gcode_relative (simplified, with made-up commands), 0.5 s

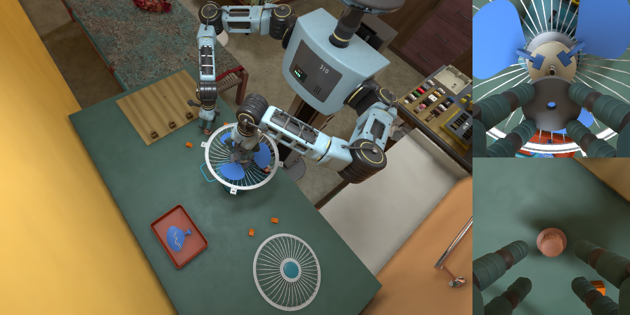R 434 -201 68, 0 0 -100, -81 -58 0, 36, tips 19 -26 131, 19 26 131, -19 26 131, -19 -26 131. L 480 66 279, 0 0 -100, -29 96 0, 28, tips 19 22 130, 19 -22 131, -19 -21 130, -19 22 130. Base. Camera 776 299 971, -34 -28 -89, -79 60 11

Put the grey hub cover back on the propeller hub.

T1 G91 G1 X0.0 Y0.0 Z0.0 A0.0 B0.0 C0.0 S36.8
T2 G91 G1 X-21.8 Y-5.9 Z-13.8 A0.0 B0.0 C0.0 S12.9
